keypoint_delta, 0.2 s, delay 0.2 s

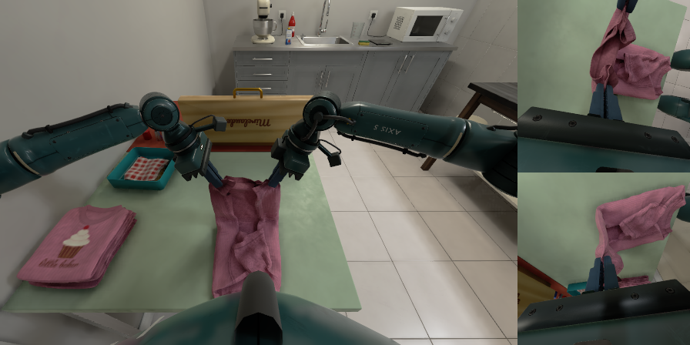R 38 363 357, -39 92 3, -3 2 -100, 4. L -105 364 357, 38 92 4, 4 2 -100, 3. Base. Head 0 43. Camera 1348, 0 68 73, 100 0 0

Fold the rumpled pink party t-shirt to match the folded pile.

R498499462501500489505501498 L501499462495501490501499498 B500500500
